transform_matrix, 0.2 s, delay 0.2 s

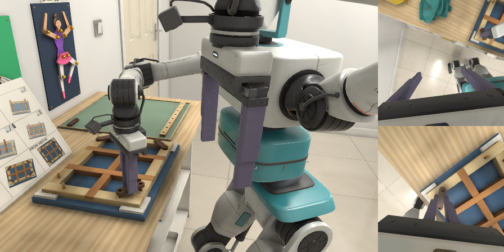R 425 26 66, 0 0 -100, 31 -95 0, 21. L 300 322 313, 0 0 -100, 0 -100 0, 128. Base. Camera 467 687 537, -26 -87 -41, -96 28 3
right matrix: 0.952 0.306 -0.001 0.425 0.306 -0.952 -0.001 0.026 -0.001 0.001 -1.000 0.066; gripper: 0.021
left matrix: 1.000 0.002 0.002 0.300 0.002 -1.000 -0.001 0.322 0.002 0.001 -1.000 0.313; gripper: 0.128
base: 0.000 0.000 0.000

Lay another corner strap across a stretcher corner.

right matrix: 0.952 0.306 -0.001 0.425 0.306 -0.952 -0.001 0.026 -0.002 0.001 -1.000 0.058; gripper: 0.000
left matrix: 1.000 0.002 0.001 0.300 0.002 -1.000 0.000 0.322 0.001 0.000 -1.000 0.313
